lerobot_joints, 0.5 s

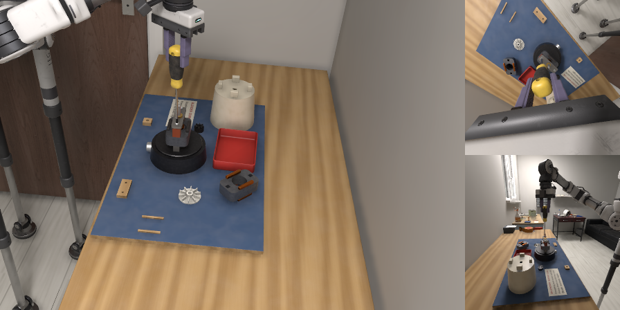R joints 59 110 -65 104 -64 108 -21, 664 -15 317, 0 0 -100, -97 26 0, 32. Torso joints 602. Base. Camera 1122 -901 827, -26 75 -61, 92 38 8
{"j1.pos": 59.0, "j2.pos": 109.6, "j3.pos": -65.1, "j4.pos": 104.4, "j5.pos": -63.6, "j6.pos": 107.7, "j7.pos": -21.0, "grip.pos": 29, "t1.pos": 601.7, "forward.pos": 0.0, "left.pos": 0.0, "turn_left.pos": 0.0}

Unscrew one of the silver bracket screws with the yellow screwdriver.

{"j1.pos": 59.4, "j2.pos": 109.3, "j3.pos": -64.9, "j4.pos": 104.4, "j5.pos": -63.8, "j6.pos": 107.9, "j7.pos": -88.3, "grip.pos": 0, "t1.pos": 600.1, "forward.pos": 0.0, "left.pos": -0.3, "turn_left.pos": 0.0}
